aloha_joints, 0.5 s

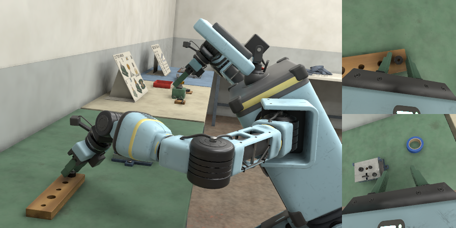R joints 154 56 -75 136 -89 98 79, 434 -217 243, 64 1 -77, 1 -100 -1, 60. L joints 120 62 -83 99 -106 55 21, 655 330 41, 61 -21 -77, -33 -94 -1, 39. Torso joints 286. Base. Camera 264 1355 473, 11 -97 -22, -99 -14 9
[2.088, 1.086, -1.456, 1.729, -1.845, 0.957, 0.369, 0.35, 2.687, 0.978, -1.306, 2.368, -1.559, 1.712, 1.375, 0.54, 0.286, 0.000, 0.000, 0.000]

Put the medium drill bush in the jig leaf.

[2.085, 1.088, -1.454, 1.727, -1.837, 0.951, 0.366, 0.00, 2.687, 0.978, -1.306, 2.368, -1.559, 1.712, 1.376, 0.54, 0.286, 0.000, 0.000, 0.000]
